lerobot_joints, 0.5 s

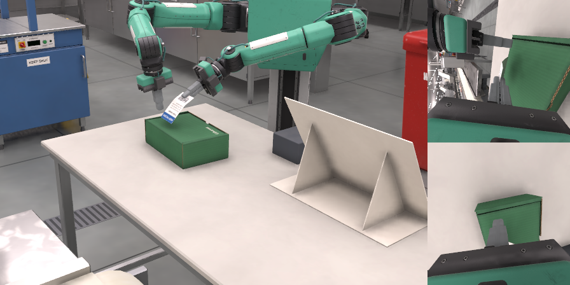R joints 100 49 -106 77 -73 87 -20, 661 -375 133, -13 10 -99, -70 69 16, 0. L joints 98 -4 -109 80 40 -34 -13, 670 -278 178, 60 -63 -50, -35 36 -87, 0. Torso joints 600. Base. Camera 2431 199 759, -90 -20 -38, -22 98 1
{"right_j1.pos": 99.9, "right_j2.pos": 49.0, "right_j3.pos": -105.9, "right_j4.pos": 76.6, "right_j5.pos": -73.3, "right_j6.pos": 87.0, "right_j7.pos": -19.9, "right_grip.pos": 0, "left_j1.pos": 98.3, "left_j2.pos": -4.4, "left_j3.pos": -108.8, "left_j4.pos": 79.7, "left_j5.pos": 39.7, "left_j6.pos": -33.9, "left_j7.pos": -13.4, "left_grip.pos": 0, "t1.pos": 600.4, "forward.pos": 0.0, "left.pos": 0.0, "turn_left.pos": 0.0}

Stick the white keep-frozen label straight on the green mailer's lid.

{"right_j1.pos": 99.8, "right_j2.pos": 49.1, "right_j3.pos": -105.9, "right_j4.pos": 76.6, "right_j5.pos": -73.3, "right_j6.pos": 87.0, "right_j7.pos": -20.0, "right_grip.pos": 1, "left_j1.pos": 98.2, "left_j2.pos": -4.2, "left_j3.pos": -108.9, "left_j4.pos": 79.7, "left_j5.pos": 39.6, "left_j6.pos": -33.8, "left_j7.pos": -13.4, "left_grip.pos": 1, "t1.pos": 600.4, "forward.pos": 0.0, "left.pos": 0.1, "turn_left.pos": 0.0}
